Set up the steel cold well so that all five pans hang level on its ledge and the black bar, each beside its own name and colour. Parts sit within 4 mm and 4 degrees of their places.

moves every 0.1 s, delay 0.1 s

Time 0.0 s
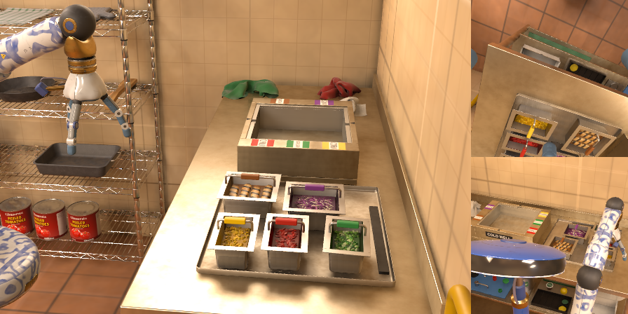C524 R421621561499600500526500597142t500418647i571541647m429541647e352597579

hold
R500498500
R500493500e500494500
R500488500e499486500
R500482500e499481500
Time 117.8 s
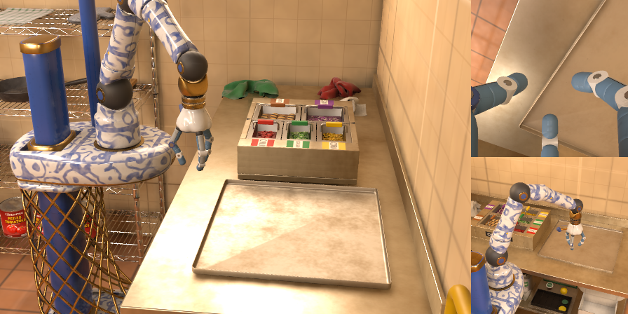C524 R475656606499600500599501487050t500467646i529517647m472517647e433559668

hold
hold
hold
hold
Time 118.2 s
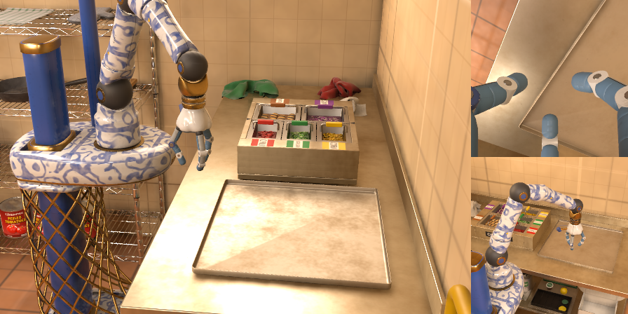C524 R475656606499600500599501487050t500467646i529517647m472517647e433559668

hold
hold
hold
hold
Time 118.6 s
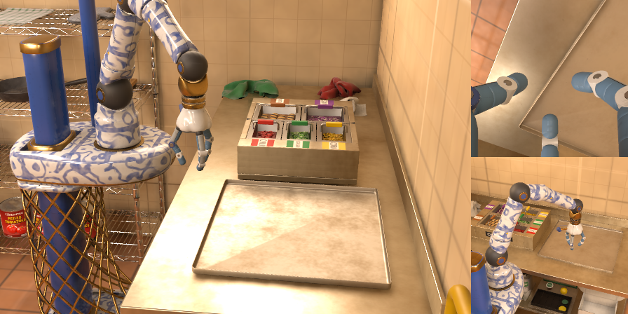C524 R475656606499600500599501487050t500467646i529517647m472517647e433559668

done
